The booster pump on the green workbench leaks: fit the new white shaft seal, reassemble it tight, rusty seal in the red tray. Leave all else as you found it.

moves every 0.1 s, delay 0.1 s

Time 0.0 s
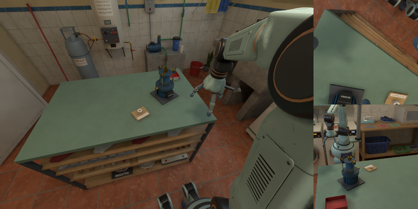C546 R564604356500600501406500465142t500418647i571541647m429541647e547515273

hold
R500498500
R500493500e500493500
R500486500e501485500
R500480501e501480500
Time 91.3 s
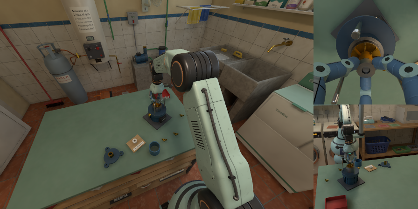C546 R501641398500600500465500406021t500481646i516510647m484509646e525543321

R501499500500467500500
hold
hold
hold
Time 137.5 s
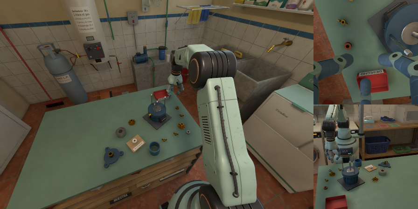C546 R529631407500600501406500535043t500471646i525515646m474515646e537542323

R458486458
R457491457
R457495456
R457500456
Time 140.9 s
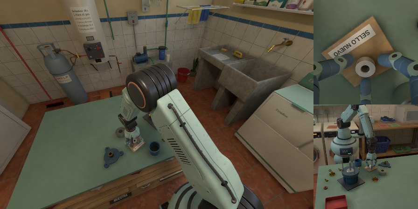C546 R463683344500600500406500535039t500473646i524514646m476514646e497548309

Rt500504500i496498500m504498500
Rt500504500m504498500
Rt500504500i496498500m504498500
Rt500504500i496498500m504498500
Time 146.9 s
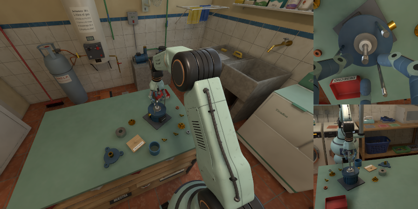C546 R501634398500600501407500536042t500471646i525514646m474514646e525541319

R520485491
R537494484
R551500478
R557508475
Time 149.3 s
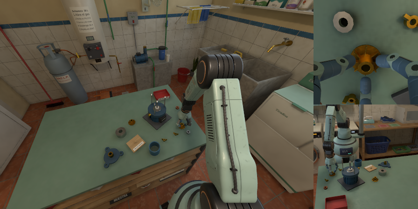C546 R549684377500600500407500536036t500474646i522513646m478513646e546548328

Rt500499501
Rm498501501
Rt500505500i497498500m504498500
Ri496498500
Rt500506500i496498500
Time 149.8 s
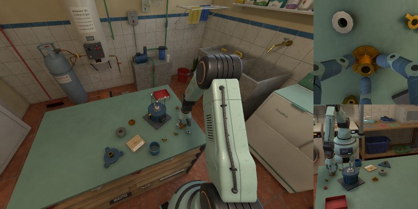C546 R549684377500600500407500536035t500474647i522513646m478513647e546549329

Rt500505500i496498500m504498500
Rt500505500i496498500m504498500
Rt500505500i496498500m504498500
Rt500501500i496498500m504497500
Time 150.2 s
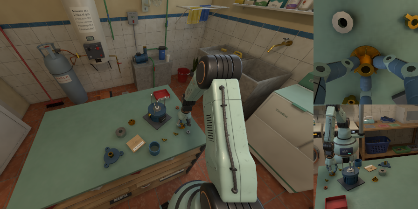C546 R549684377500600500407500536023t500481647i517510646m483510646e546549329

Rt500501499i499499499m501499499
Rt500505497i494496497m506496497
Rt500510495i490493494m510494494
R500498500t500512495i487492493m513492493
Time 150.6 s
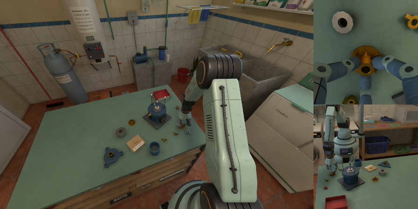C546 R549684377500600500407500536020t500482647i516510646m485509646e546549329

R500487500
R499474500
R498459501
R497448501
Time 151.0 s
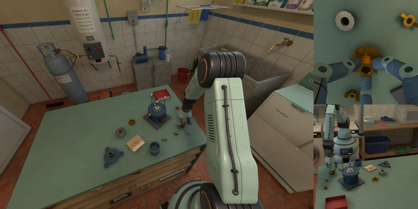C546 R549679377500600500407500536018t500484646i515509646m486509646e546545326

R494442502
R491441504
R486440507
R480441509
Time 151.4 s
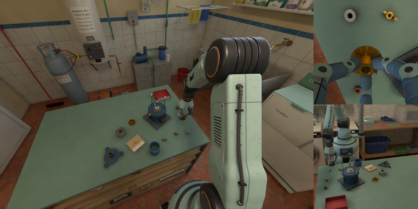C546 R546654379500600501407500536018t500484646i515509646m486509646e545532314

R473445512
R467452514
R459460518
R452469521
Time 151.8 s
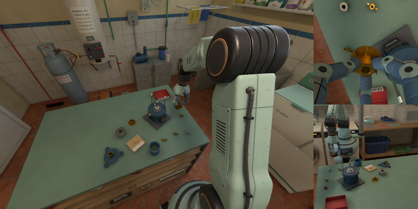C546 R535630383500600500407500536018t500484646i515509646m486509646e541527306

R447480524
R445490524
R452500521
R462506517
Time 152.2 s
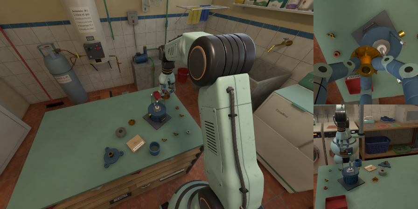C546 R512620393501600500407501536018t500484646i515509646m486509646e532532312

R478511510i489491494m511492494
R491513503
R499508500
hold
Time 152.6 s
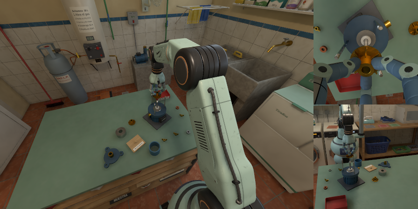C546 R501625398500600500407500536018t500484646i515509646m486509646e526539317

hold
hold
R500513500
R501524501
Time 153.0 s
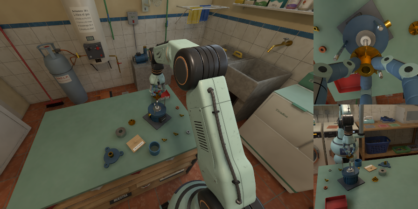C546 R501626398500600500407500536018t500484646i515509646m486509646e526539317

R501526501
R500521500
R500523499
R500527500
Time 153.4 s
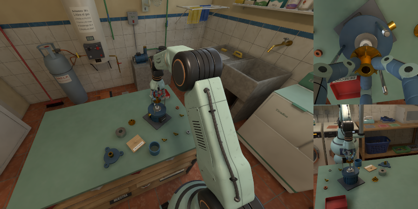C546 R501637398500600500407500536018t500484646i515509646m486509646e526542320

R500531500
R500531500
R500525500
R500516500m510491494
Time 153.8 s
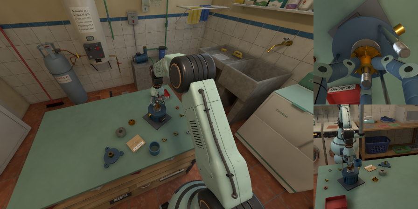C546 R501650398500600500407500536018t500484646i515509646m486509646e524546323

R500507499
hold
hold
hold
R500501500t500506497i494496497m505496497
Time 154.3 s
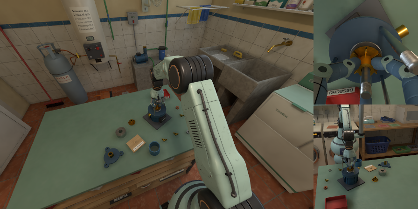C546 R501652398500600500407500536018t500483646i515509646m486509646e524548325

Rt500501500i499500500m501500500
R500500500t500498500i502501500m498501500
R500497500t500496500i504502500m496502500
R500485500t500489500i509505500m491505500
R500469500t500477499i520511500m480511500
R500455500t500471500i525514501m474514501
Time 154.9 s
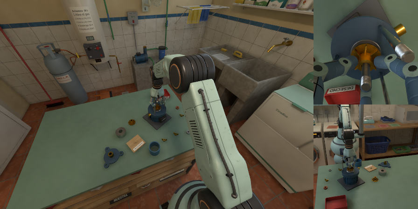C546 R501648398500600500407500536033t500475647i521513646m480512646e524547324

R500449500i519511500
R499461499
R494476496
R480486489
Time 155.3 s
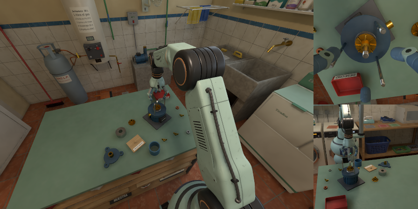C546 R501630398500600500407500536084t500450647i543525647m457525647e526540319

R465491481
R453496473
R446501469
R444505468
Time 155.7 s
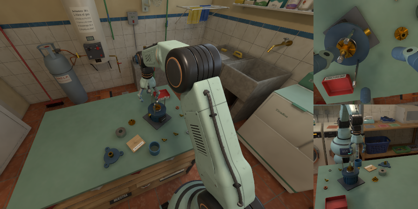C546 R485626388500600500407500536085t500449647i544525646m456525647e521537314

R444508468
R445513468
R446519469
R450528472
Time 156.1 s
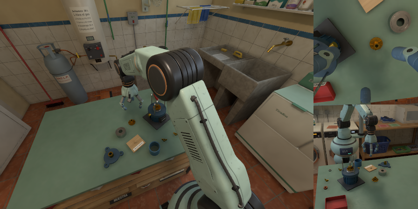C546 R460631374500600500407500536085t500449647i544525646m456525647e510538308

R455535475
R461544478
R468551482
R477557487
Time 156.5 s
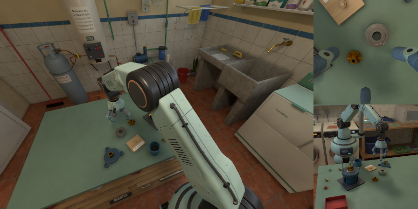C546 R441648364500600500407501536085t500449647i544525646m456525647e498546308

R486558492
R494548496
R498535499
R500518500
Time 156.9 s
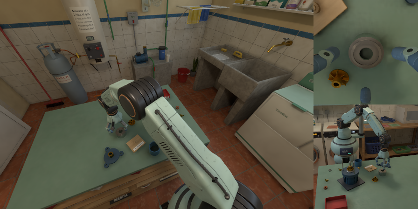C546 R436671361500600500407500536085t500449647i544525646m456525647e489558311

hold
hold
hold
R499510501
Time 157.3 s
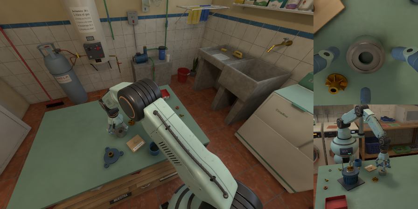C546 R436674361500600500407500536085t500449647i544525646m456525647e488561312

R499521501
R500524500
R500521500
R500512500
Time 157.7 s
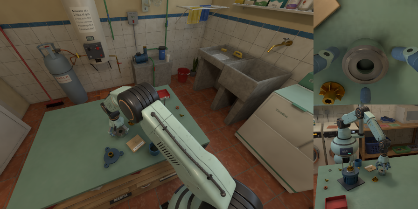C546 R436682361500600500407500536085t500449647i544525646m456525647e487565313

hold
hold
Rt500505500i496497500m504498500
hold
Rt500505500i496497500m504498500
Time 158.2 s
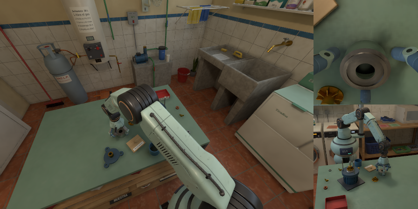C546 R436684361500600500407500536081t500452647i542524646m457524647e486567314

Rt500505500i496498500m505498500
Rt500505500i496498500m504498500
Rt500505500i496498500m505497500
Rt500499500i496498500m505497500
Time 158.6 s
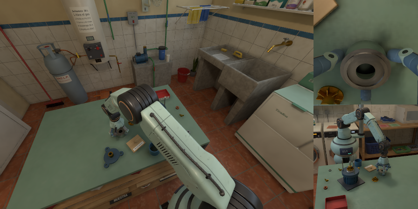C546 R436684361500600500407500536070t500457647i538522646m462522647e486567314

Rt500499500i500500501m505497500
Rt500505499i496497499m504498499
Rt500511498i489494497m511494497
Rt500516497i482490495m516491495
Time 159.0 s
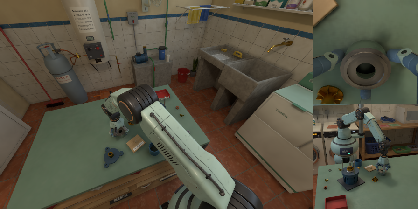C546 R436684361500600500407500536067t500458647i537521647m465520647e486567314

R500500500i482490495m517490495
R500498500t500514497
R500487500i483489495
R501473500
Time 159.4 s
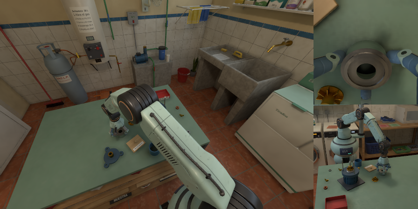C546 R436683361500600500407500536065t500459647i536522646m466520647e486567314

R503457501
R505445503
R509439505
R514439508
